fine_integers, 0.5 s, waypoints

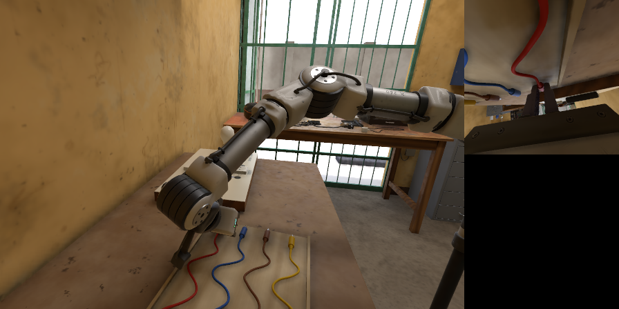R 770 162 25, 0 -75 -67, 100 0 1, 11. Base. Camera 610 628 360, 27 -91 -31, -96 -29 3
76958,16205,2500,17249,17185,-7658,1094,0,0,0

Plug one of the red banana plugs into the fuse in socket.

77633,15030,7632,19420,16486,-5861,0,-7,2,-1
